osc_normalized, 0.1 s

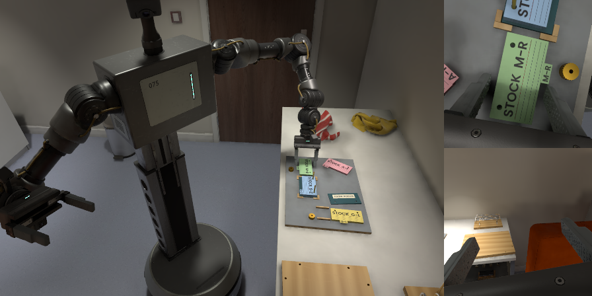R 433 -450 1304, 87 49 -7, 49 -83 27, 110. L 357 476 878, 25 -30 -92, -76 -65 0, 71. Base. Camera 974 -445 1778, -64 48 -60, 64 77 -7

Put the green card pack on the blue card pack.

[0.000, 0.000, 0.000, 0.000, 0.000, 0.000, -1.00, 0.001, -0.001, -0.002, 0.000, 0.000, 0.000, 0.20, 0.000, 0.000, 0.000]
